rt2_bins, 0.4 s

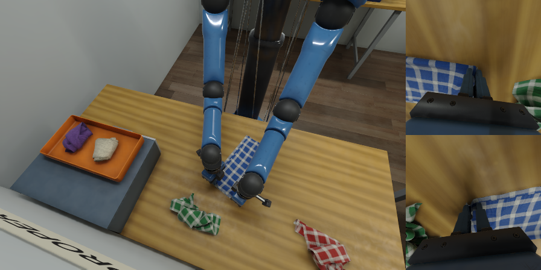R 609 -31 15, 3 10 -99, -94 35 0, 17. L 651 88 15, -3 -10 -99, 94 -35 0, 9. Base. Camera 909 60 885, -49 -22 -84, -35 94 -4

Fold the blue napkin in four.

0 126 129 128 128 128 128 235 125 128 128 128 127 128 239 128 128 128
